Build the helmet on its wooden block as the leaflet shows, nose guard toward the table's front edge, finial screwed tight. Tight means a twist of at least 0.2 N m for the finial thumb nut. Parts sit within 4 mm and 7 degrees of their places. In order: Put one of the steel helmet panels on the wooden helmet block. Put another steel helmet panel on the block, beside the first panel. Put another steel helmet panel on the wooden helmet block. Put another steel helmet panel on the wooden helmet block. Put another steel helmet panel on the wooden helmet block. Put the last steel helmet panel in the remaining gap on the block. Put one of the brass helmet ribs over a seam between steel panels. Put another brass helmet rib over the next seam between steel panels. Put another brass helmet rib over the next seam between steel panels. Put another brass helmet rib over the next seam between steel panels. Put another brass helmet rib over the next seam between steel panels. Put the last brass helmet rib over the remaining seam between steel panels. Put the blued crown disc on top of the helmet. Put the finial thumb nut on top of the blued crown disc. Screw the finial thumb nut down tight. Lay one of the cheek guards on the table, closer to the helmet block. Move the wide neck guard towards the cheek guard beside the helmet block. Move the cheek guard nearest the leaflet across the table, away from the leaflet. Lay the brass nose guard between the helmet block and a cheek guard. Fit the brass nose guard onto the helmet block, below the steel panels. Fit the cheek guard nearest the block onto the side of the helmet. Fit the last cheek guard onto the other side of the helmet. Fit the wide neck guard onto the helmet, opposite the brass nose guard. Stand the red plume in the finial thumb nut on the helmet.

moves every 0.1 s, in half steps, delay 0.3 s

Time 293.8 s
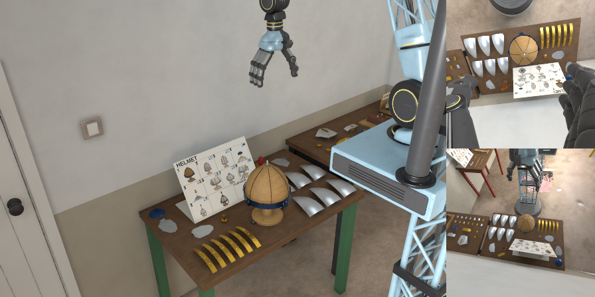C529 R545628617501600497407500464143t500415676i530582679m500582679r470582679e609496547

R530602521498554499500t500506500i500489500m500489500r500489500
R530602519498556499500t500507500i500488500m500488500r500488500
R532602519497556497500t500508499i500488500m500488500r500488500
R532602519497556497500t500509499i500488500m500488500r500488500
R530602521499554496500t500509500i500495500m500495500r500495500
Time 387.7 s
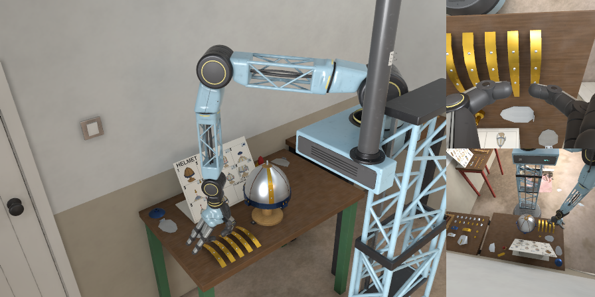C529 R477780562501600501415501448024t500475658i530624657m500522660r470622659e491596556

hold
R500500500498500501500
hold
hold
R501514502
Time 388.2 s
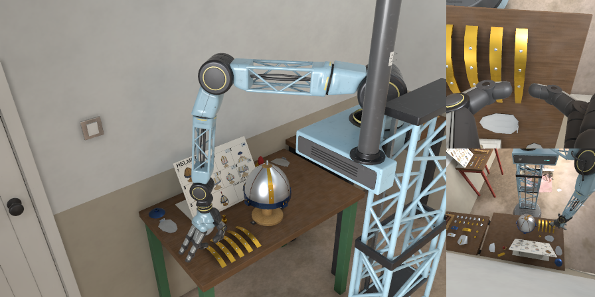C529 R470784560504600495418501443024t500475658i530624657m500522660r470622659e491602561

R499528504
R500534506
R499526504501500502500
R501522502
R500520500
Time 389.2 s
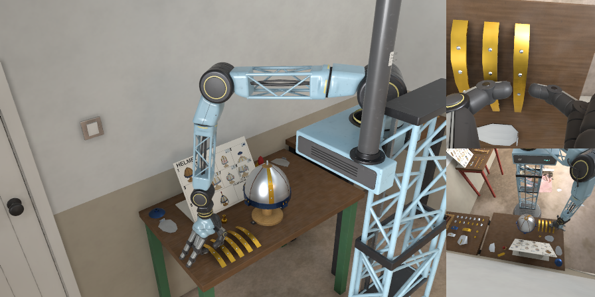C529 R470793560504600495418500443024t500475658i530624657m500522660r470622659e491610562

Rm500495500
Rm500495500
Rt500504500m500495500
hold
Rt500501498m500495497r500499501
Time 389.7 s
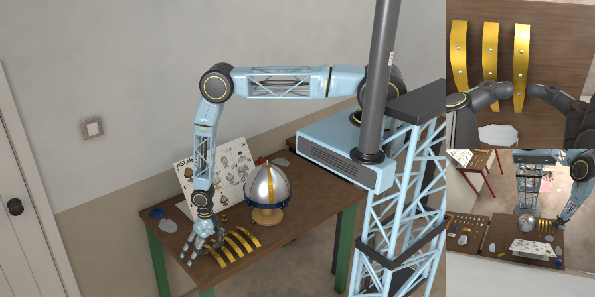C529 R470793560504600495418500443017t500479658i530624657m500519660r470624657e491610562

Rt500507494i500497503m500486491r500494505
Rt500513491i500493506m500478485r500493506
Rt500512492i500491508m500480488r500492506
Rt500513492i500492506r500492506
Rt500513493i500492506m500481490r500492506
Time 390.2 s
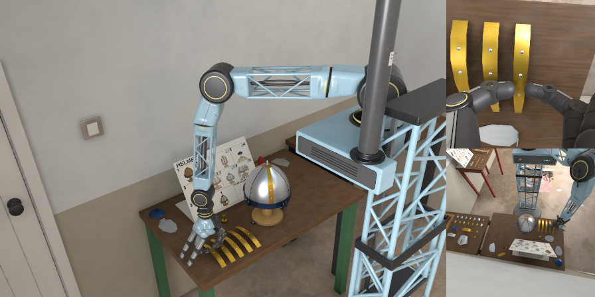C529 R470793560504600495418500443012t500480658i530623658m500515660r470622659e491610562

Rt500512493i500493505m500483491r500492505
R501498502t500511494m500484492r500492505
R501488502t500510494m500485492r500492505
R501474502t500509495i500501499m500486493r500492505
R503454503499504498500m500488493r500492505
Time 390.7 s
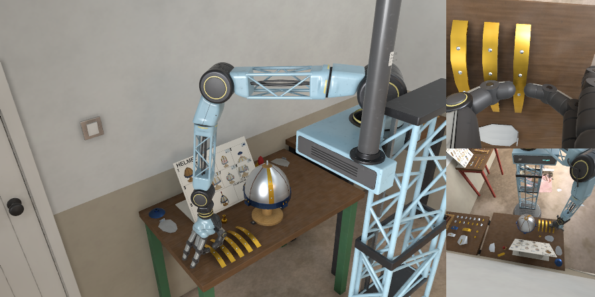C529 R470793560504600495418500443012t500480659i530608671m500515660r470610668e491610562

R509440510503512495500t500508495m500488494r500492504
R521440524507526486500m500489494
R532446535511536480500t500507495
R538452542517542477500t500507496m500490495r500497501
R543454545521544476500
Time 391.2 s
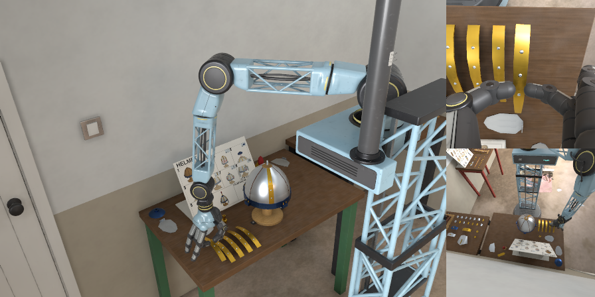C529 R472783562506600496415503447012t500480659i530603673m500515661r470598675e491602562

R544454542525544477500
R542452543529544478500
R540452541534542479500e489498387
R540454541537540482500e492508382
R541456539537538484500
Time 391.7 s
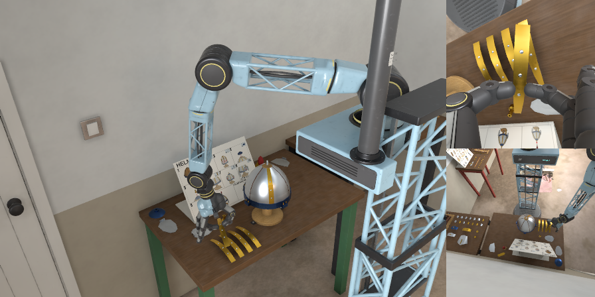C529 R483771573524597506404525485012t500480659i530603674m500515661r470594676e489593549

R542456541540536485500
R542458541542536487500
R543458538544534488500
R543458538545534490500
R543458538545532490500
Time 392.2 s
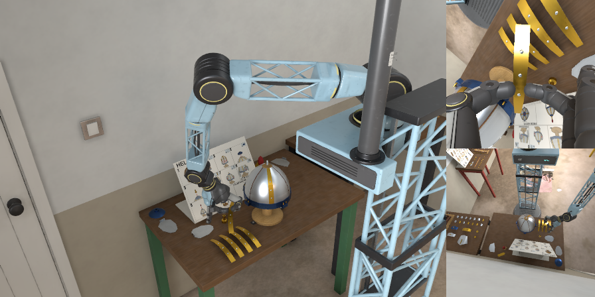C529 R493759584542588523411535528012t500480659i530603674m500515661r470594676e488593524

R543460538546530492500
R543460538548528494500
R543460536548528496500e520576420
R543460536548528496500e520580435
R541462537547526496500
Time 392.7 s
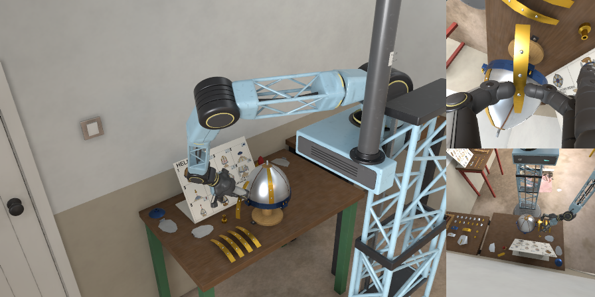C529 R504747594556573539427522564012t500480659i530603674m500515661r470594676e490604502

R538466534544524495500
R534476526534518495500
R523482517524512496500
R511490510514506498500
R505498505
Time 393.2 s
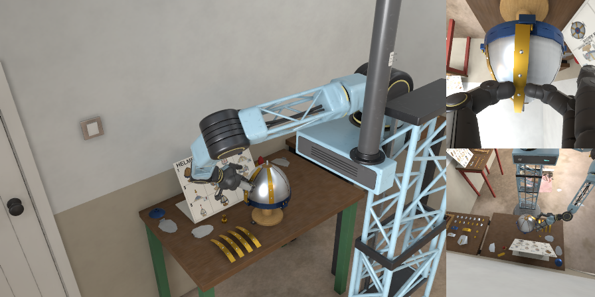C529 R515737602569553549445494583012t500480659i530603674m500515661r470594676e494621488

hold
hold
hold
hold
hold
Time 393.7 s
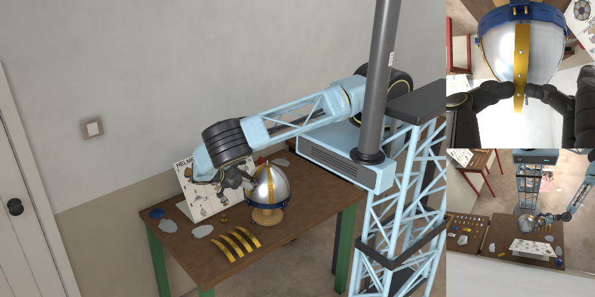C529 R517736604571548551448488585012t500480659i530603674m500515661r470594676e495627486

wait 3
R505502503502494501500
R510504506503490505500
R511506501503492503500
R508506498
R505508497
R503508497
R501506498498500501500
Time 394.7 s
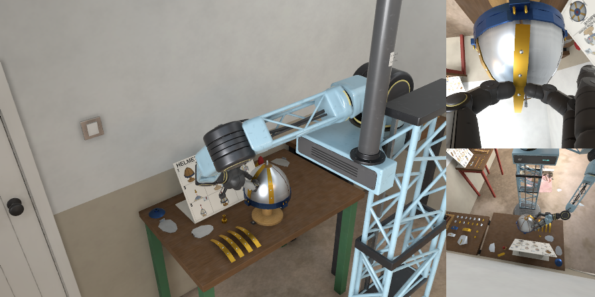C529 R518737605568548555444485582012t500480659i530603674m500515661r470594676e497628483

R500506500
R499504502498500499500
hold
hold
hold
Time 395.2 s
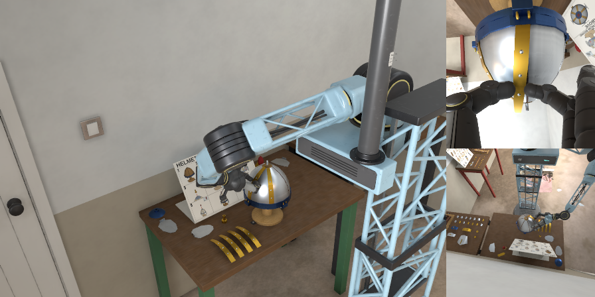C529 R519739604568549555444486582012t500480659i530603674m500515661r470594676e497628483

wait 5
R497502505495500497500
R494502510490500492500
R491504515487500491500
R493506512488500493500
R494510510490500494500
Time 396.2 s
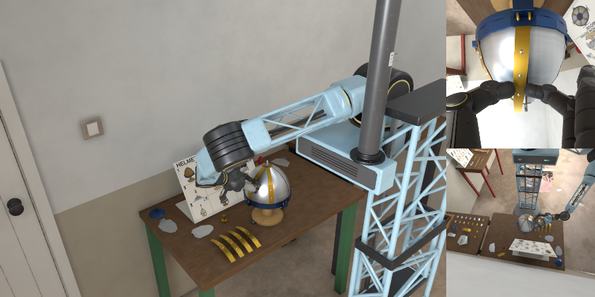C529 R518739605569549554444489582012t500480659i530603674m500515661r470594676e496629484

R498512507493500496500
R499510504496500499500
hold
hold
hold
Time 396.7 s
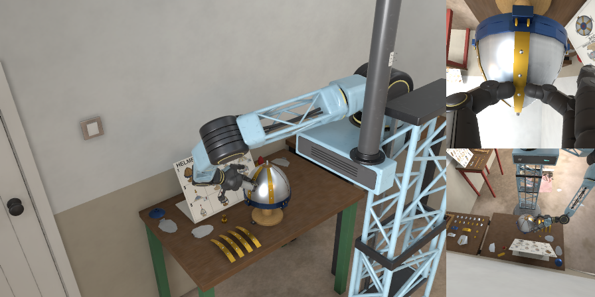C529 R517741608572549549443500582012t500480659i530603674m500515661r470594676e493628493

hold
hold
hold
hold
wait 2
Rt500504498i500503498m500494497
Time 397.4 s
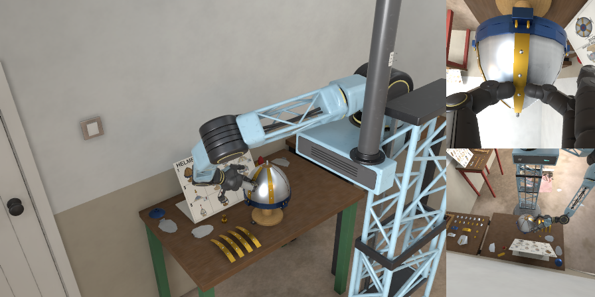C529 R517742607571550549443500582012t500480659i530603674m500515661r470594676e493628493

Rt500501500i500501500m500499500
Rt500499500m500501500
hold
Rt500498500m500502500
Rt500497500i500507495m500504500r500510495
Rt500495499i500514491m500507499r500517491
Rt500497499i500517488r500517491
Ri500514490r500516490
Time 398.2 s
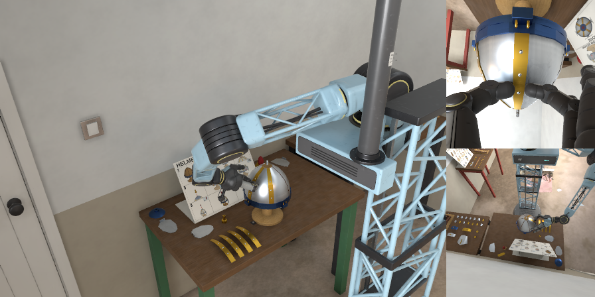C529 R517741608571550549443500582015t500479659i530603673m500517661r470594676e493628493

Ri500509493m500501500r500514489
R495496497i500505496r500511491
R487488491i500503497r500508494e503498489
R472478480498498499500
R461468471494494500500i500502498
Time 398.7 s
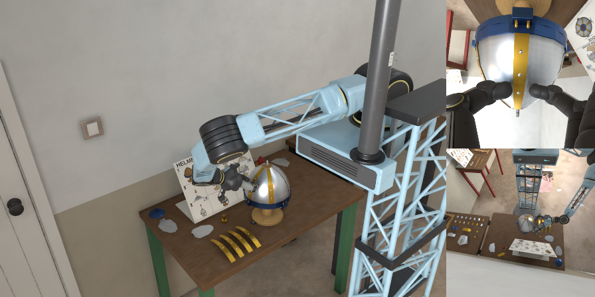C529 R517741607571550549443500582024t500475658i530622660m500523660r470619662e493628493

R456478466484488502500i500504496
R462508465470480504500
R469538467459472502500
R471550468455468503500
R471550466456466505500
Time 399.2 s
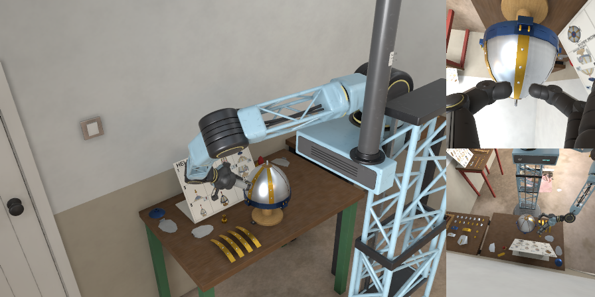C529 R508737601568554549438506579024t500475658i530622660m500523660r470624657e494621489

R472548464456466507500
R472548464457466509500
R472548466457464509500
R471548466457464511500
R472548466457462511500
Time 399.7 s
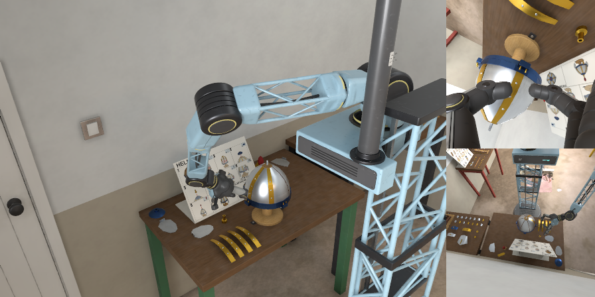C529 R501750592553574543419529550024t500475658i530622660m500523660r470624657e490607498

R472548464460462513500
R472548464462462512500
R469548463462462514500
R472550464462460514500
R472550464465458515500
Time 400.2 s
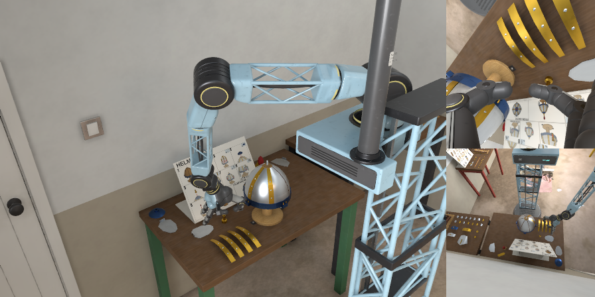C529 R493763583534590528406533508024t500475658i530622660m500522660r470624657e488595519

R472550464465458517500
R473548461468460519500
R474546465470462520500
R480540470475468517500
R486530479483476513500
